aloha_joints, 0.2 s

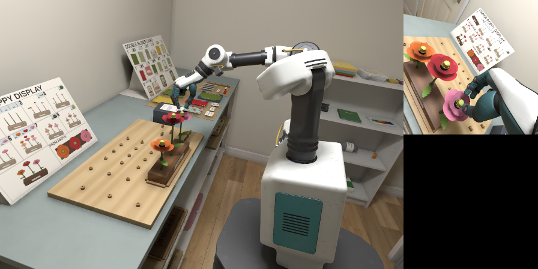R joints 5 134 101 -19 41 134, 508 -263 239, 6 3 -100, 78 62 7, 16, tips 15 31 125, 24 62 126, 7 62 125, -10 41 65, -22 39 59. Torso joints 178. Base. Camera 114 544 618, 30 -82 -49, -91 -40 11
[0.079, 2.343, 1.771, -0.330, 0.719, 2.335, 0.17, 0.015, 0.031, 0.125, 0.024, 0.062, 0.126, 0.007, 0.062, 0.125, -0.010, 0.041, 0.065, -0.022, 0.039, 0.059, 0.178, 0.000, 0.000, 0.000]

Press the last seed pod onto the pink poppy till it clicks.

[0.079, 2.343, 1.770, -0.329, 0.722, 2.334, 0.17, 0.015, 0.032, 0.125, 0.024, 0.062, 0.126, 0.007, 0.062, 0.125, -0.010, 0.040, 0.066, -0.021, 0.039, 0.059, 0.178, 0.000, 0.000, 0.000]
